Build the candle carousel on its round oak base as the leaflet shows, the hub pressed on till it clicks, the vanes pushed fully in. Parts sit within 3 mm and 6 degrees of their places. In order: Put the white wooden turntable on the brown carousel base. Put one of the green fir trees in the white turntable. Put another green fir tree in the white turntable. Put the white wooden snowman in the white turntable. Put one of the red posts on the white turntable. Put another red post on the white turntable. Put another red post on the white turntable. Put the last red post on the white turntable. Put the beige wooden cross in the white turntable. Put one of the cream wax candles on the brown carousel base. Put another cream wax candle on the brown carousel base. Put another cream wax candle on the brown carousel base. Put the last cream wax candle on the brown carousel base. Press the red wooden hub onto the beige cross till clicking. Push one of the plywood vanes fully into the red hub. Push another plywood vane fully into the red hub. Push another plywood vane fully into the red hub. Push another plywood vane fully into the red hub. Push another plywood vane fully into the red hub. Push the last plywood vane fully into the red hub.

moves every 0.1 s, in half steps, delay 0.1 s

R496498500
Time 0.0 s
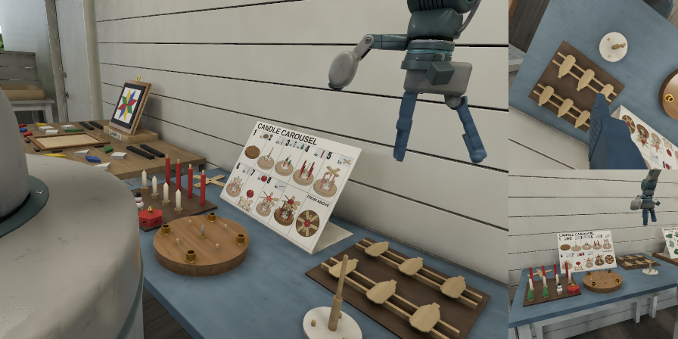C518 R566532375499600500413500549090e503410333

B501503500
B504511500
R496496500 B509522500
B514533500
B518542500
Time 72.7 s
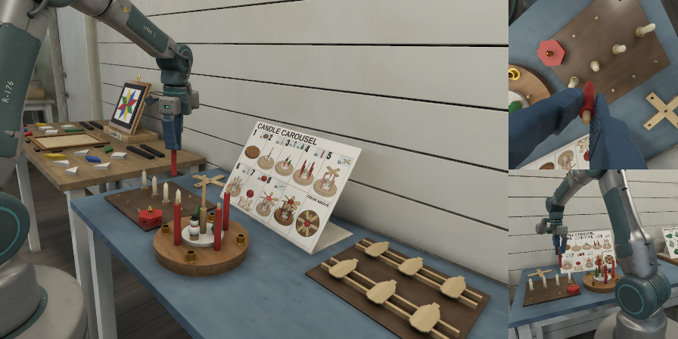C518 R449560468499600502522499598014e409468386

R557510382496534498500
R558542390498520498500
R558564402
R551568414
R541558434
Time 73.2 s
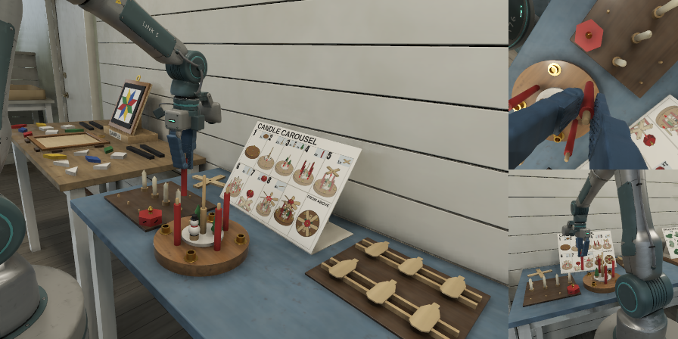C518 R461568444499600501538499593014e409465375

R528542455
R513520476
hold
R500498498
hold
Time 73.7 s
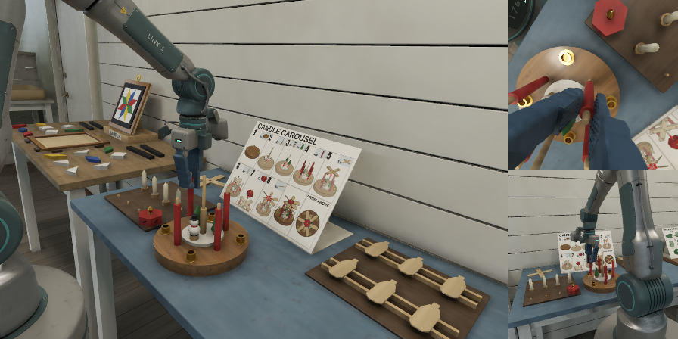C518 R466576436500600501538500593014e411465374

hold
R498498500
hold
R496496502
hold
hold
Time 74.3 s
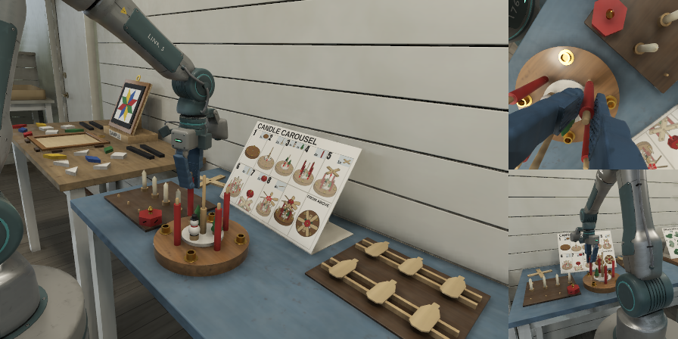C518 R466576436500600500538500593014e411465375

hold
R498510496
R498520496
R498520496
R498514498
R498512498
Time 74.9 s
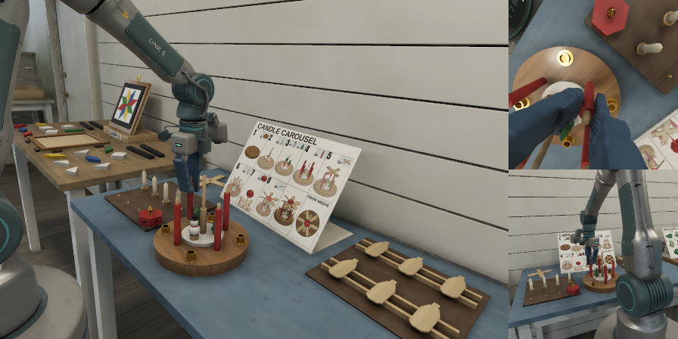C518 R466579436500600500538500593014e412466376

R498514498
R498516498
R500518500
R500512500
hold
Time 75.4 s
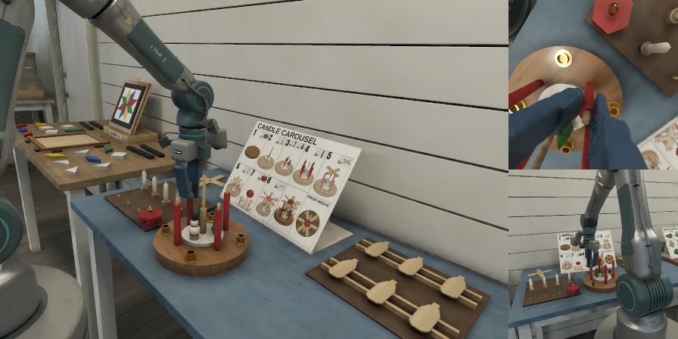C518 R466583436500600500538500593014e413466377

hold
R498500498500500500516
hold
hold
hold
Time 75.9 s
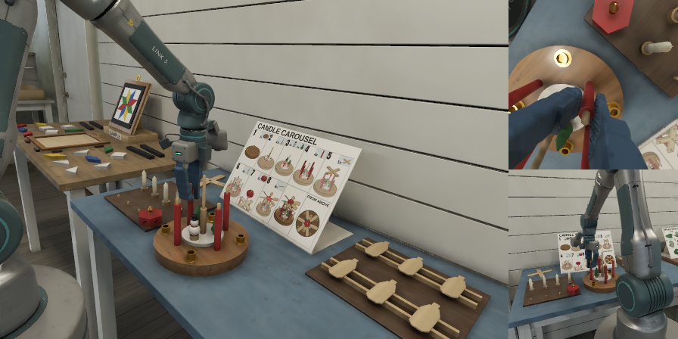C518 R466584436499600500538500593024e414467378

R498494500
R500472502
R500444508500500500518
R491414522
R480408539500498500500
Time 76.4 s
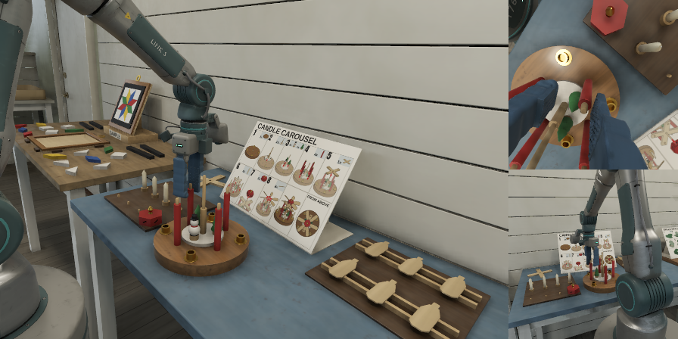C518 R466577437499600500538500593049e412466376

R477444573502482498500
R478494605504464498500
R483532625504450500500
R487542630506446500500
R489544628508442500500
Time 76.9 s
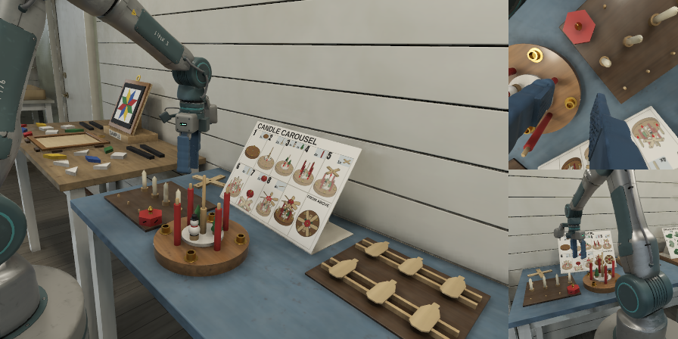C518 R462571460500600502513498599049e413468384

R487544628508442500500
R489544628508442502500
R489546628508442502500
R489546628508442502500
R487544628508442502500
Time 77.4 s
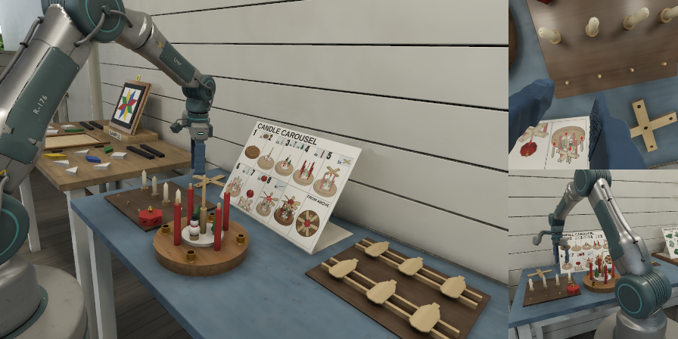C518 R459583495496600506460493591049e422484412

R489544628508444504500
R489544626508444504500
R492544616506448504500
R492538602506452504500
R493528576506464502500
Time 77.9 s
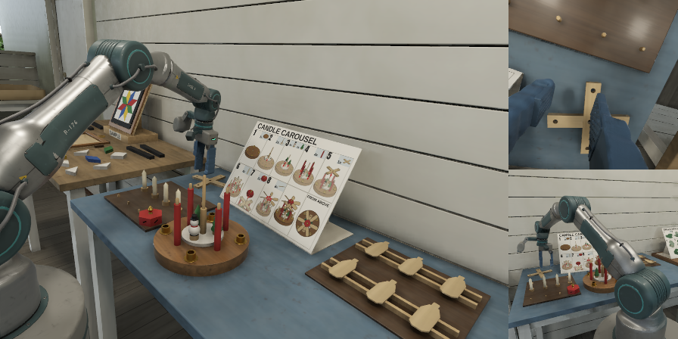C518 R457592522490599507426488566049e426503431

R496518552504476502500
R497508524504488500500
R500504508
hold
hold
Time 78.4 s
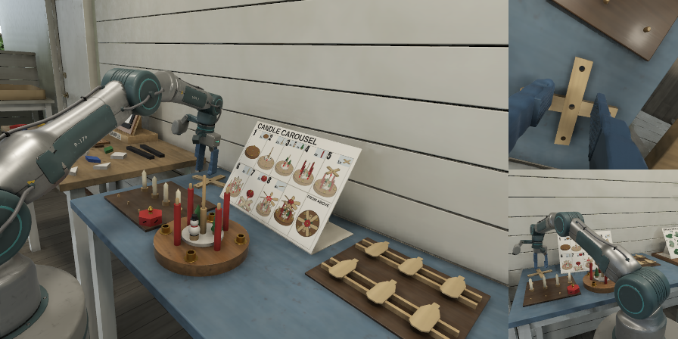C518 R457596532488599507417486554049e428518440

hold
hold
hold
R502496496
hold
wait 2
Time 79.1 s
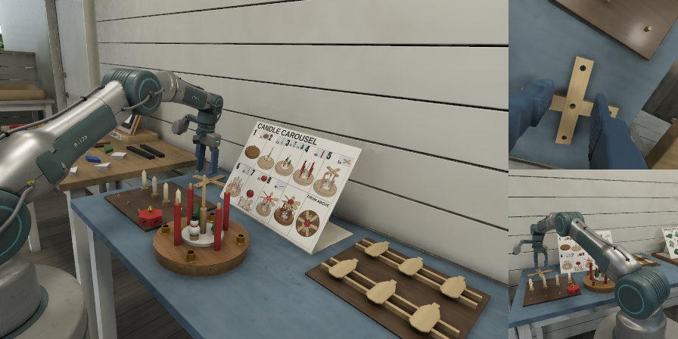C518 R457596532488599508417486554049e428518440

R500516496
R500534496
R500548494
R500546494
R502536494
R502526494500500500500
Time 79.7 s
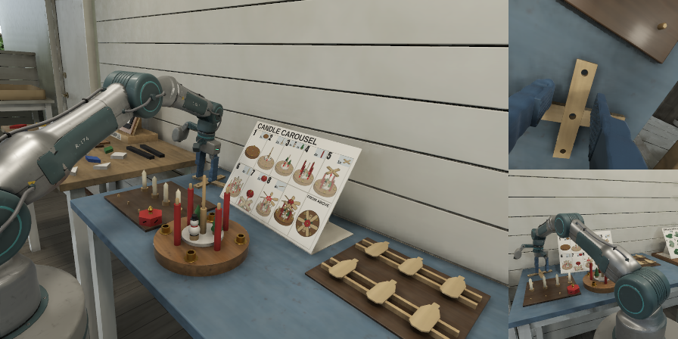C518 R457604532488599508417486554049e429520441

R504518494
R504516494500500500467
R502510496
hold
hold
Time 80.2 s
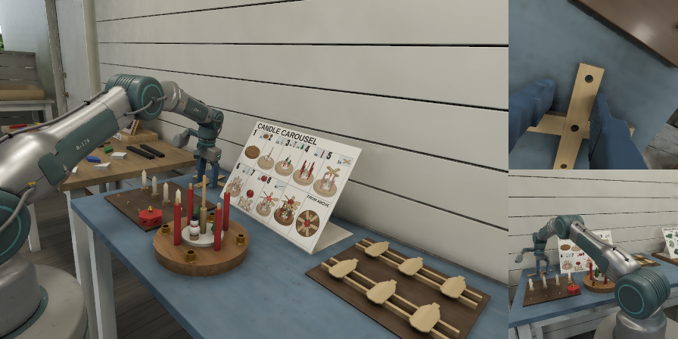C518 R458609531488599507417486554048e430522441

hold
hold
R498496498
R498470498
R498438496
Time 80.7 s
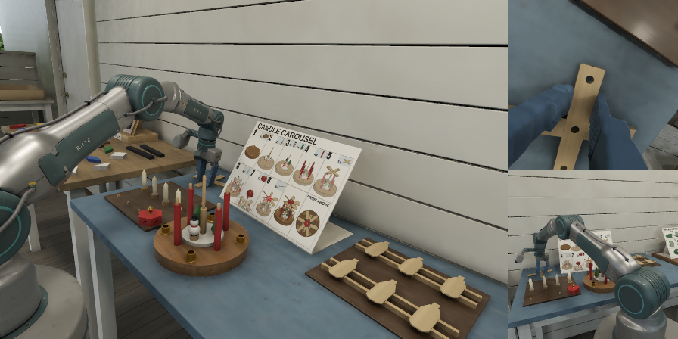C518 R458610531488599508417486554026e430522441

R500398492
R501380480
R504386450500504500500
R507406416498508502500
R510432388500510502500
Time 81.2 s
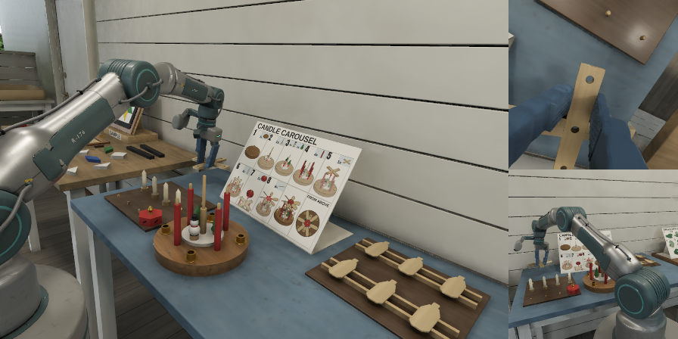C518 R458588527488599508417486555026e428510436

R511450376500510500500
R509460370498510500500
R509460372498510500500
R509462372498510500500
R509462372498512500500
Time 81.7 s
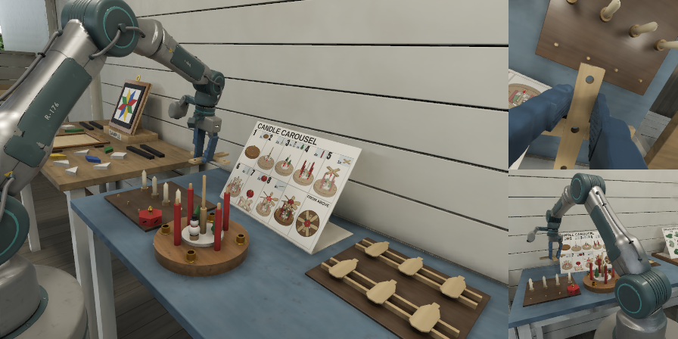C518 R460575498489599510423485562026e424484412

R509462372498512500500
R509462372498510500500
R509462372498510500500
R509462372496510500500
R511462372496510500500
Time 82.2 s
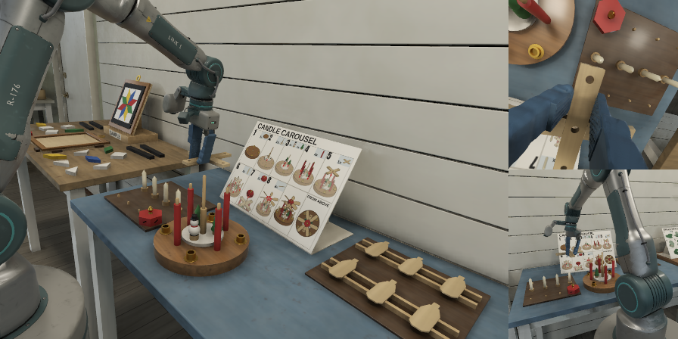C518 R462567466490599511429485569026e417470387

R511462372498510500500
R511460372498512500500
R509462372498512500500
R509466380496510500500
R508474390496508500500
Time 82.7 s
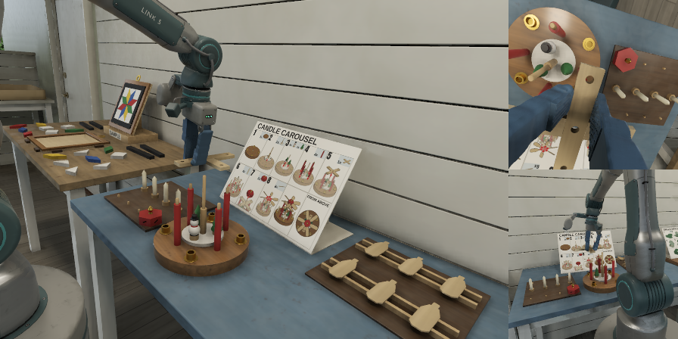C518 R465558435490599512436485575026e405463366

R507496424498506500500
R504518458498504500500
R501520486
hold
hold
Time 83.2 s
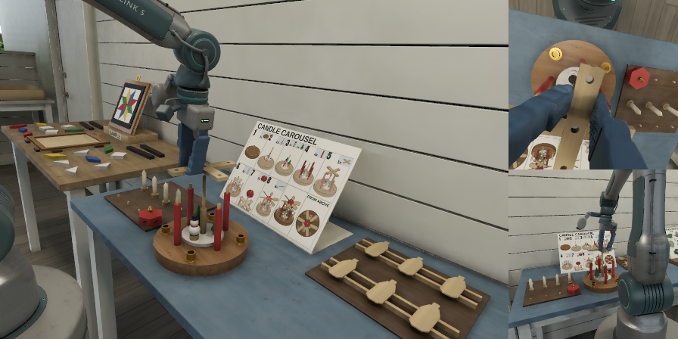C518 R466558418491599511440486578026e399462359

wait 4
R498498500
hold
hold
R498508500
R498516500
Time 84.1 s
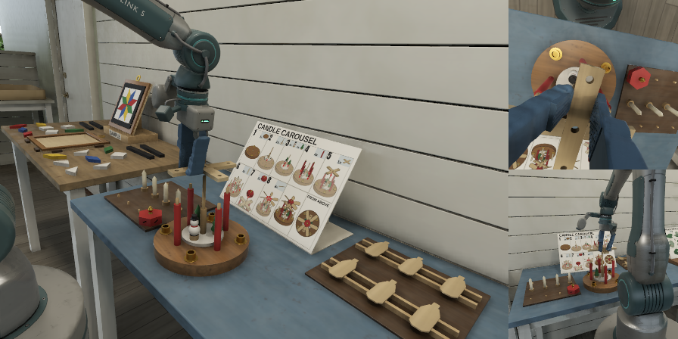C518 R466558418491599511440486578026e399462359

R498518500
R500514498502500498500
R500520498
R498528498
R498538500
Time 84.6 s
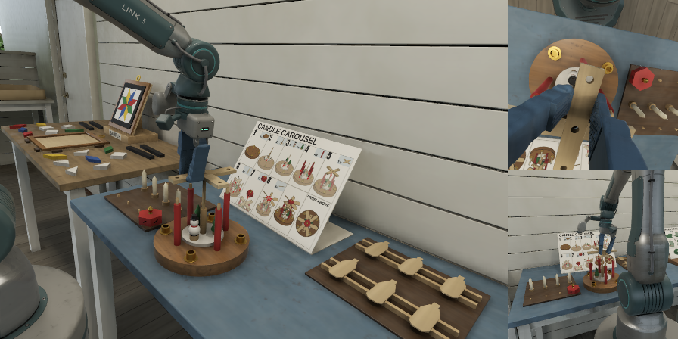C518 R466564418491599512440485578026e401463361

R498542500
R498534498
R498520498
R498514498
R498514498
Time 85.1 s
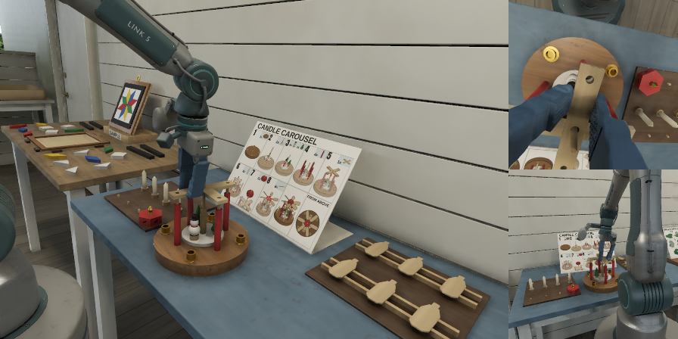C518 R466572418491599512440485578026e404463363

R498518498
R498518498
R498512500
hold
hold
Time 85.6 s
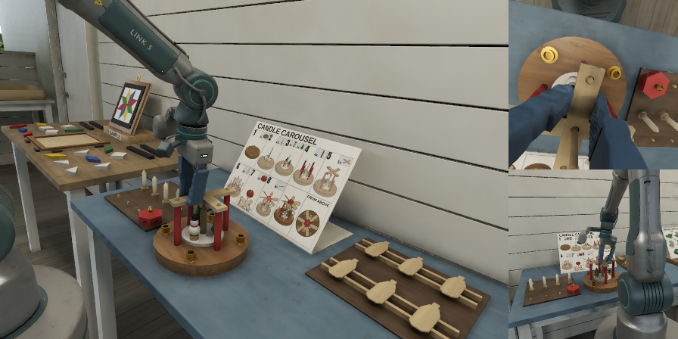C518 R466576418491599512440485578026e405463364

R498502498500500500516
hold
hold
hold
R498498500
R496480502
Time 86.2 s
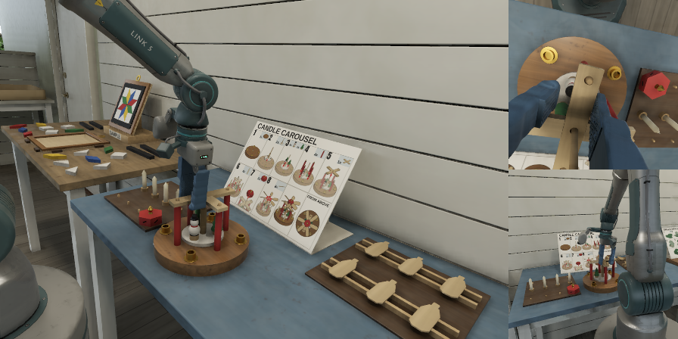C518 R466576418491599512440485578042e406463364

R494452504500500500490
R474436511498498498500
R445438522
R434460555496494498500
R448482594494492496500
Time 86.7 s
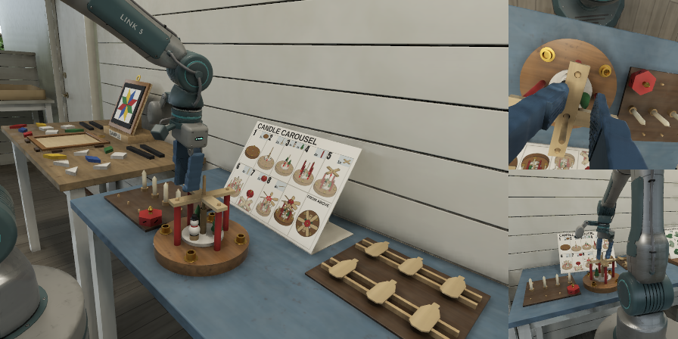C518 R461566421492599511439487578032e399462360

R467500627490490496500
R473504637490490494500
R473510635492490494500
R471522629494488494500
R476552605496490496500
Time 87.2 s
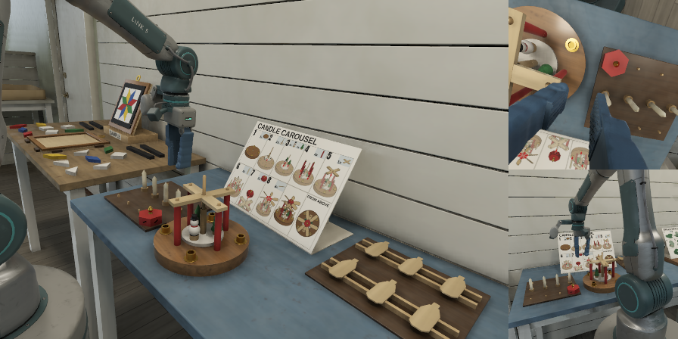C518 R452565449497600502433497574032e406465374

R485586569
R493594530502498498500
R498576508
R498544500
R500520498
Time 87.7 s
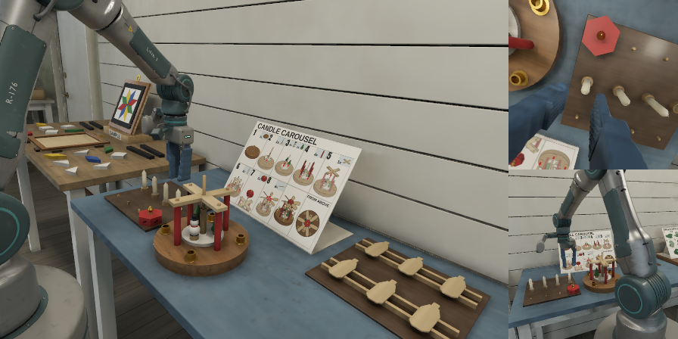C518 R449583465500600499429501570032e412471392

hold
hold
hold
R502522498
R502546498
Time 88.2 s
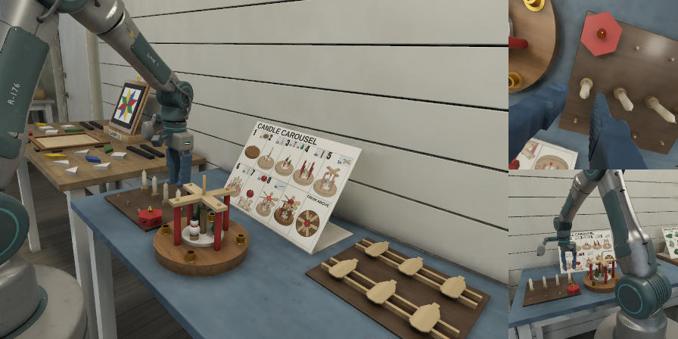C518 R449585465500600500429500570032e413471393

R504558496
R504548496
R504536492
R502526494500500500468
R502514494
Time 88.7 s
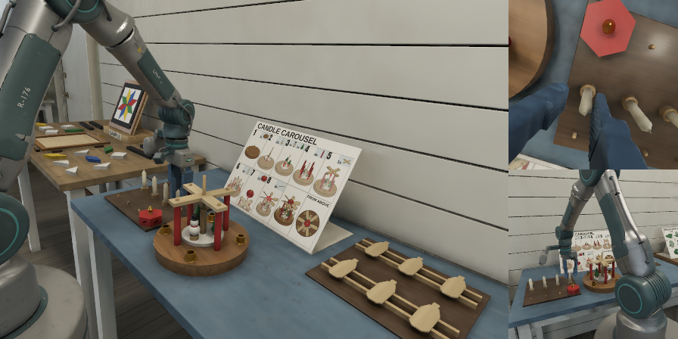C518 R450598464500600500429500570032e416474398

hold
hold
hold
hold
R498492500
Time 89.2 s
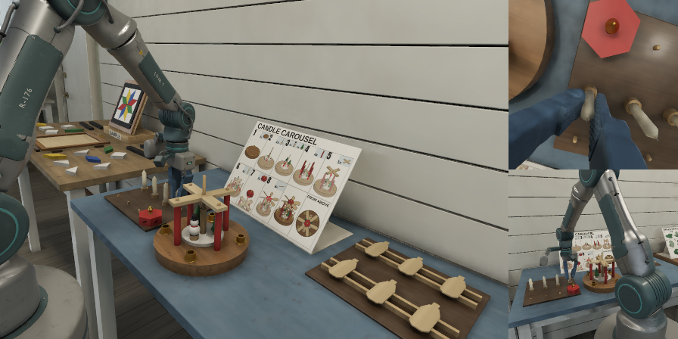C518 R450599464500600500429500570012e416475399

R498466500
R500436496
R511404486
R527388475502502500500
R550396454500504500500
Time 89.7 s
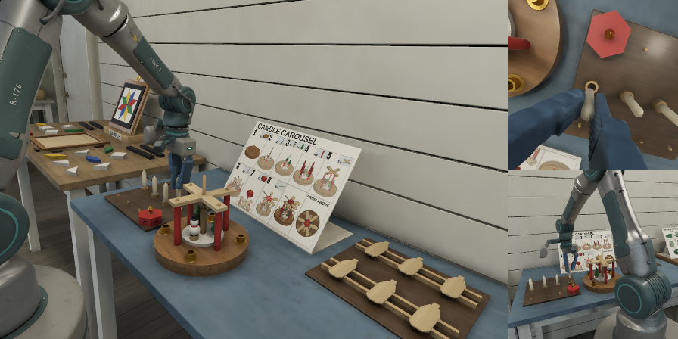C518 R451585463500600500429500570012e414471393

R571416435500506500500
R585436421498508500500
R591442415498508500500
R591446415498506500500
R591446415498506500500
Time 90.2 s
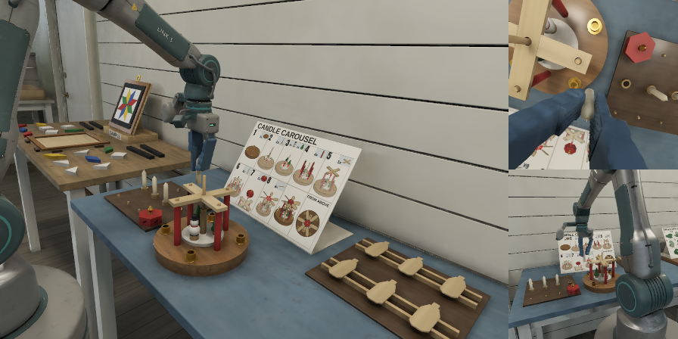C518 R472565444499600501433498574012e414466378

R591448415498508498500
R591450413498508498500
R591466413498508498500
R587492419498506498500
R560548444496504498500
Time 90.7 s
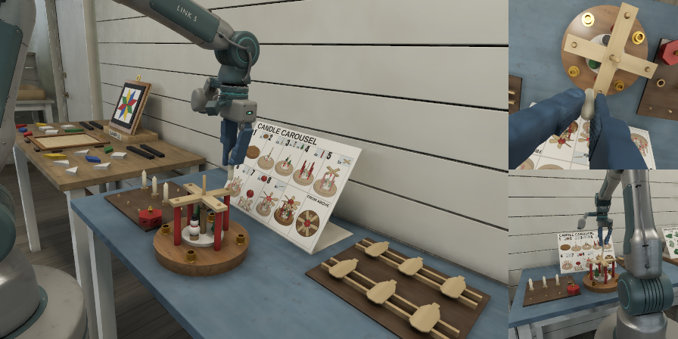C518 R494556423499600502438498578012e419467372

R531596469
R508622488
R500614496
R498588498
R496560500
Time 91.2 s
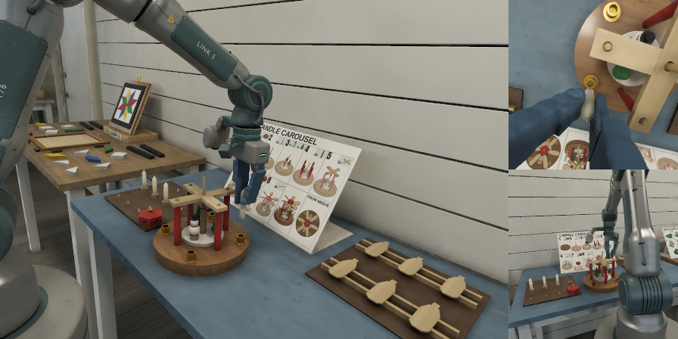C518 R499580419499600500439500579012e427470376

R496528500
hold
R498498500
hold
hold
R498508498
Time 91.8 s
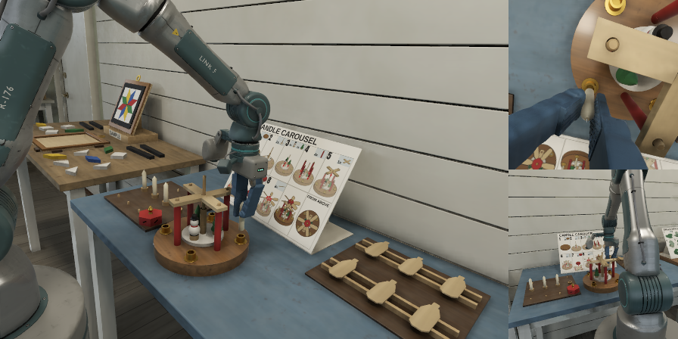C518 R499585420500600500439500579012e430471378

R498518498
R498522498
R498514500
R498510500
R496512500
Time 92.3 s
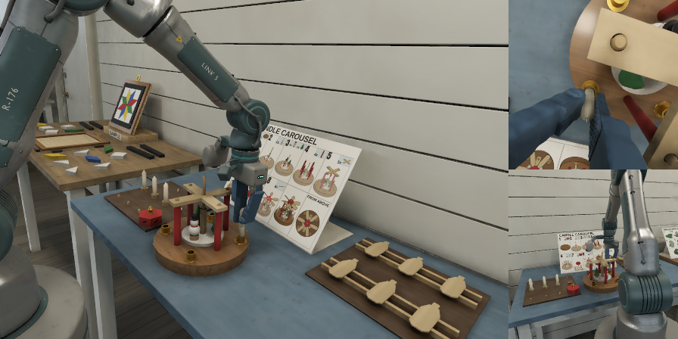C518 R499590419500600500439500579012e431472379

R496516498
R498518498
R498512498
hold
hold
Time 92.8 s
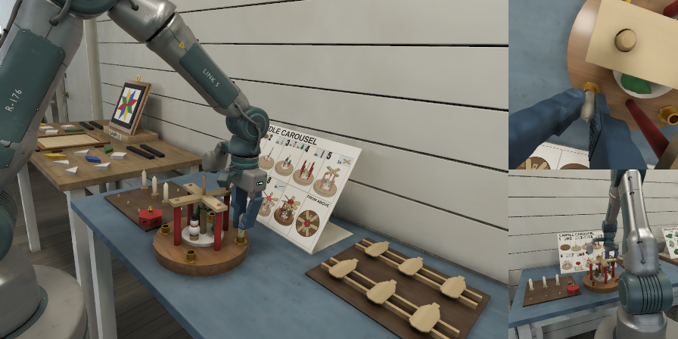C518 R499593419500600500439500579012e433473380

R498500500500500500516
hold
hold
hold
R496494500
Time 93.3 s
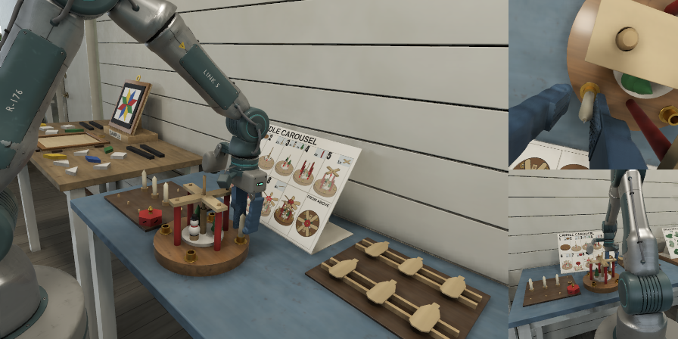C518 R499594419500600500439500579028e433473380

R496474502
R494446504
R494410504
R494386502
R492374506
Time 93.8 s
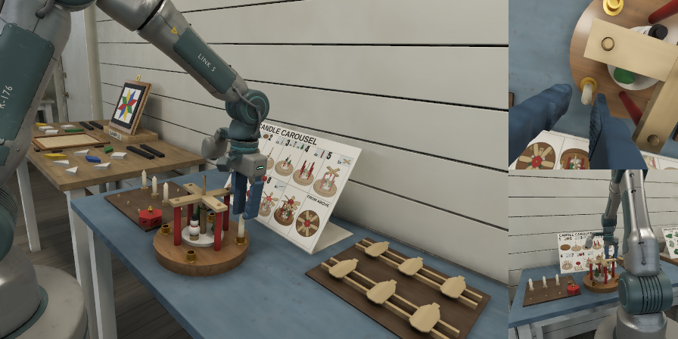C518 R498581420500600500439500579028e429471377

R481382513500498502504
R454416538500492502500
R427456563500488500500
R409494581500484500500
R405514582500484500500
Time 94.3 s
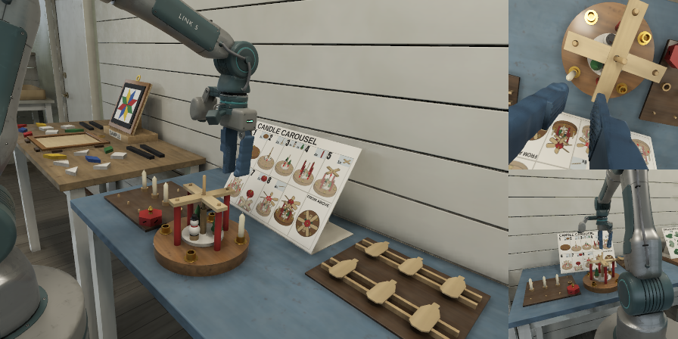C518 R488561429500600500434500575032e418467374

R405524582500484502500
R405526582500484502500
R405526582502482502500
R405526582502482502500
R405524582502482502500
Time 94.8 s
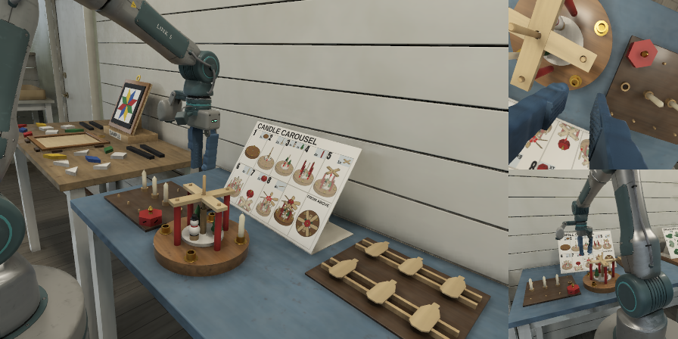C518 R465567450500600500424500565032e413467379

R405526584502484502500
R405526584502484502500
R407530580502484502500
R421544571502486502500
R438556556502488502500
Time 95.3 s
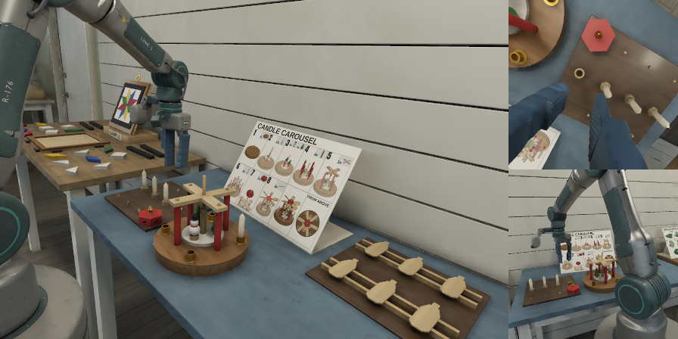C518 R441575472500600499415500553032e409470393

R463560531
R484548511
R498528500502500500500
hold
hold
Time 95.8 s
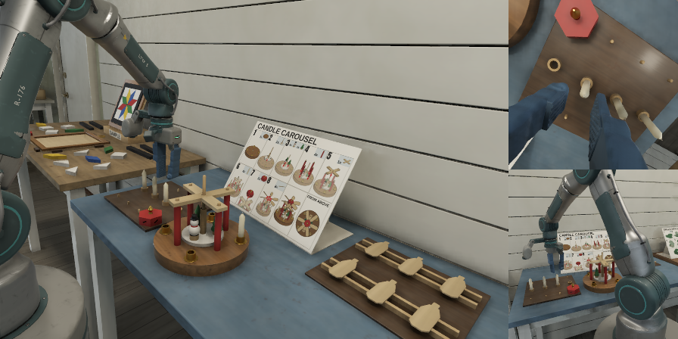C518 R436585477500600499414500550032e409473399

hold
hold
hold
R500498496
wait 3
R502522498
R502546496
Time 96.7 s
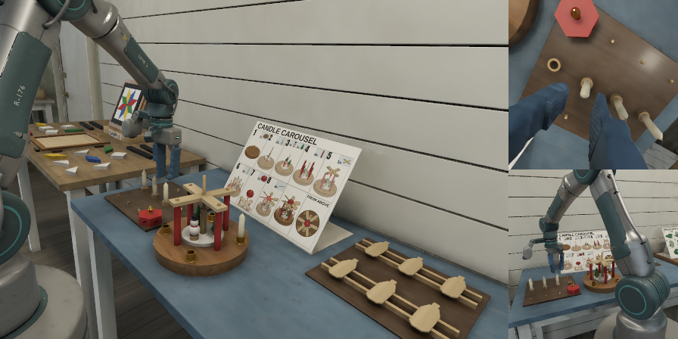C518 R436585477500600500414500550032e409473399

R504556496
R504546496
R506534494
R504528494500498500468
R504514496
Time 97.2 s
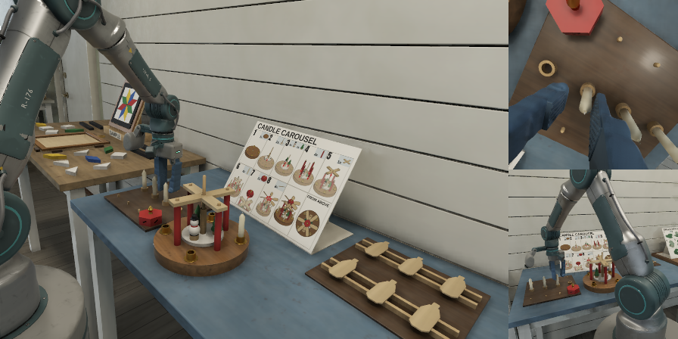C518 R437597476499600499414500550032e411476404

hold
hold
hold
hold
R500492498
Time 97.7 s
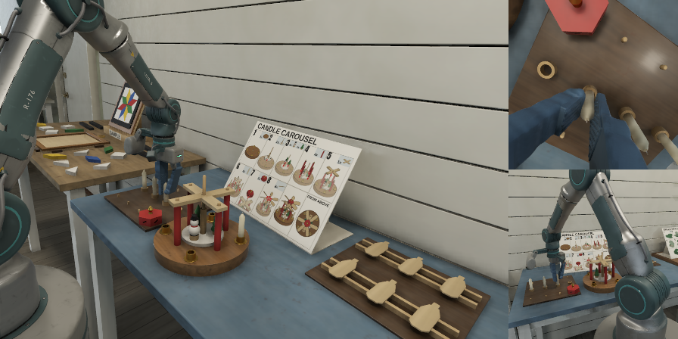C518 R438599476499600499413500549012e412477405

R500468498
R506440494502496500500
R537434475502476500500
R574450453500452500500
R603470436498436500500
